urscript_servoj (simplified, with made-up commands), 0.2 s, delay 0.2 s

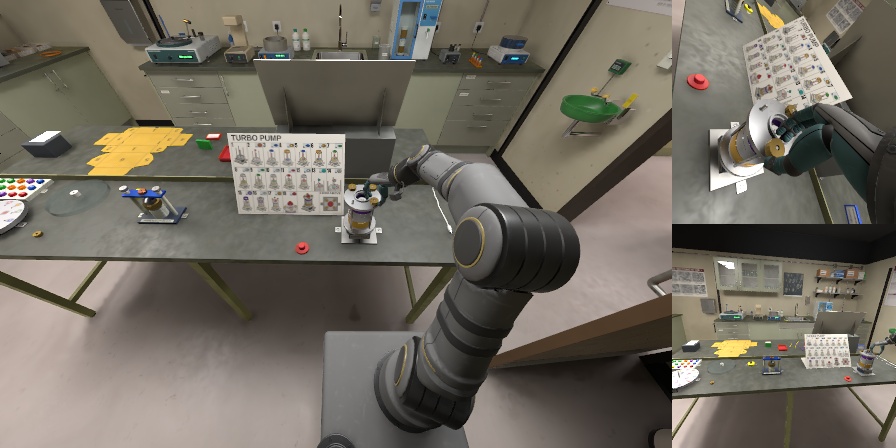R joints 22 15 18 100 36 43 -70, 526 40 203, 3 2 -100, 74 67 4, 33, tips 13 16 105, 20 62 105, 5 62 105. Torso joints 569. Base. Head 0 50. Camera 16 159 687, 64 0 -77, 0 -100 0
servoj([0.3844, 0.2600, 0.3055, 1.7521, 0.6230, 0.7586, -1.2199])
rq_move(150)
set_thumb([0.013, 0.016, 0.105])
set_index([0.020, 0.062, 0.105])
set_middle([0.005, 0.062, 0.105])
set_torso([0.569])
set_base([0.000, 0.000, 0.0000])
set_head([0.0013, 0.8724])

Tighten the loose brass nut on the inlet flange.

servoj([0.4110, 0.7244, 0.4549, 1.1160, 0.3890, 1.5040, -1.8137])
rq_move(151)
set_thumb([0.013, 0.017, 0.105])
set_index([0.020, 0.063, 0.105])
